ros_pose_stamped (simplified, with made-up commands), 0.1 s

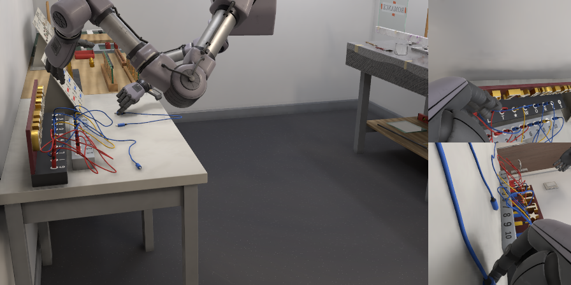R 441 -423 14, 72 10 -68, 11 96 26, 0, tips 12 36 125, 21 59 126, 5 44 68, -12 41 60, -27 38 55. L 498 250 368, -33 -83 -46, -84 3 55, 96, tips 15 12 123, 26 -105 124, 5 -106 125, -16 -106 122, -40 -102 103. Base. Camera 244 1759 648, -8 -94 -34, -100 9 0
right_pose: {position: {x: 0.4407, y: -0.4227, z: 0.0143}, orientation: {x: 0.102, y: 0.912, z: 0.100, w: 0.385}}
right_gripper: {position: 0.0000}
right_thumb: {thumb_x: 0.0121, thumb_y: 0.0361, thumb_z: 0.1248}
right_index: {index_x: 0.0214, index_y: 0.0585, index_z: 0.1262}
right_middle: {middle_x: 0.0050, middle_y: 0.0437, middle_z: 0.0678}
right_ring: {ring_x: -0.0115, ring_y: 0.0412, ring_z: 0.0605}
right_little: {little_x: -0.0273, little_y: 0.0384, little_z: 0.0545}
left_pose: {position: {x: 0.4977, y: 0.2497, z: 0.3685}, orientation: {x: 0.685, y: -0.510, z: 0.136, w: 0.502}}
left_gripper: {position: 0.0960}
left_thumb: {thumb_x: 0.0150, thumb_y: 0.0120, thumb_z: 0.1231}
left_index: {index_x: 0.0259, index_y: -0.1054, index_z: 0.1244}
left_middle: {middle_x: 0.0050, middle_y: -0.1062, middle_z: 0.1253}
left_ring: {ring_x: -0.0161, ring_y: -0.1063, ring_z: 0.1217}
left_little: {little_x: -0.0397, little_y: -0.1021, little_z: 0.1032}
base: {forward: 0.0000, left: 0.0000, turn_left: 0.000}

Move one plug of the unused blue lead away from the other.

right_pose: {position: {x: 0.4406, y: -0.4225, z: 0.0129}, orientation: {x: 0.101, y: 0.912, z: 0.098, w: 0.384}}
right_gripper: {position: 0.0010}
right_thumb: {thumb_x: 0.0123, thumb_y: 0.0355, thumb_z: 0.1247}
right_index: {index_x: 0.0214, index_y: 0.0591, index_z: 0.1263}
right_middle: {middle_x: 0.0050, middle_y: 0.0437, middle_z: 0.0674}
right_ring: {ring_x: -0.0116, ring_y: 0.0410, ring_z: 0.0598}
right_little: {little_x: -0.0273, little_y: 0.0384, little_z: 0.0546}
left_pose: {position: {x: 0.4976, y: 0.2500, z: 0.3684}, orientation: {x: 0.685, y: -0.510, z: 0.136, w: 0.502}}
base: {forward: 0.0000, left: 0.0001, turn_left: 0.000}
